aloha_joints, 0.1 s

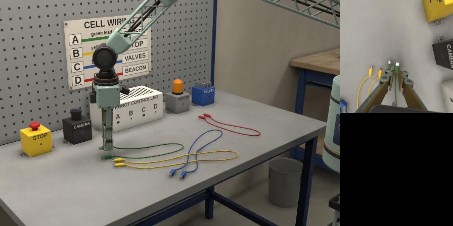R joints 39 65 69 0 44 -14, 795 -617 50, 2 -1 -100, -42 -91 1, 15. Torso joints 280. Base. Camera 1589 652 711, -62 -71 -34, -75 66 0
[0.679, 1.142, 1.212, 0.000, 0.765, -0.250, 0.09, 0.280, 0.000, 0.000, 0.000]

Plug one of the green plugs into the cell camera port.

[0.680, 1.115, 1.228, 0.005, 0.765, -0.106, 0.04, 0.280, 0.000, 0.000, 0.000]
